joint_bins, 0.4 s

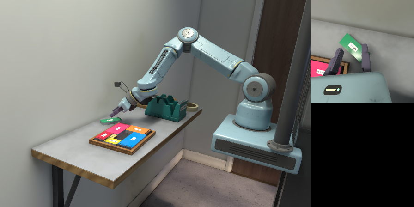R joints 13 63 51 110 -154 50 -84, 641 229 851, 69 25 -67, 38 -92 4, 48. Torso joints 516. Camera 1 1165 1229, 41 -87 -28, -89 -45 9

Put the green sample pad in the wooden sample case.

141 126 124 118 141 54 105 169 128
